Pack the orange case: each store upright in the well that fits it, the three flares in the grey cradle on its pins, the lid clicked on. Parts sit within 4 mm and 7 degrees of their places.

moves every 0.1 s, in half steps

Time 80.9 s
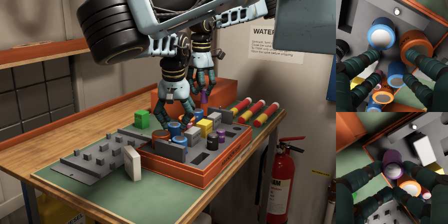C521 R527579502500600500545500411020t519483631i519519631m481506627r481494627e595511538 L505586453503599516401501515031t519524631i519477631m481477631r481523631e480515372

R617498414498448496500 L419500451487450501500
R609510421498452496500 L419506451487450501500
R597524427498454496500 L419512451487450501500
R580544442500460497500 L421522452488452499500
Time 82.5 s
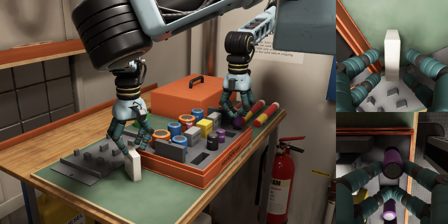C521 R554593482503600500583498444020t519483631i519519631m481506627r481494627e601517537 L476597436501600500411501454031t519524631i519477631m481476631r481523631e481515363

R502544501499500502500t500510496i500483494m500494497r500506497 L503532500t500493500i500506500m500506500r500494500
R503540500t500503499i500494498m500498499r500502499 L503528500t500496499i500502499m500502499r500498499
R503530500t500499500i500501500m500501500r500499500 L501522498t500493498i500509498m500509498r500491498
Rt500497500i500503500m500503500r500497500 Lt500494500i500505500m500505500r500495500
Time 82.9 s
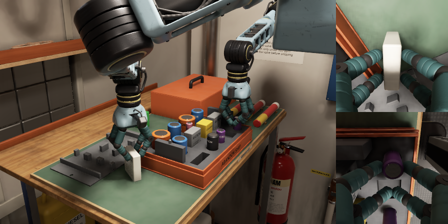C521 R554599482502600500583498444023t519482631i519521632m481507627r481493628e601519536 L476601436501600500411501454020t519518630i519482630m481481630r481518630e481516365

R501508498500500500500t500495500i500505500m500505500r500495500 Lt500496501m500503501
Rt500492500i500507499m500512502r500487502 Lt499500500i500502500m500501500r500499500
Rt500495500i500504500m500513503r500486503 Lt500495497i500510496m500509496r500491496
Ri500501500m500512503r500488503 L503502500t500490495i500517493m500516493r500484493
